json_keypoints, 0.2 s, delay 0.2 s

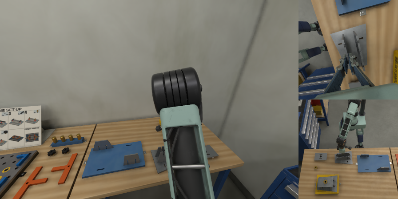R 449 -138 942, -3 0 -100, 100 0 -3, 5. Base. Camera 10 112 1510, 88 -23 -41, -25 -97 0
{"arm": {"points": [453.0, -137.3, 1062.2, 436.3, -137.7, 942.7, 461.6, -137.8, 941.8]}, "base": [0.0, 0.0, 0.000]}

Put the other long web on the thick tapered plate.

{"arm": {"points": [445.1, -136.9, 1058.4, 434.9, -137.8, 938.4, 455.0, -137.9, 938.4]}, "base": [0.0, 0.3, 0.000]}
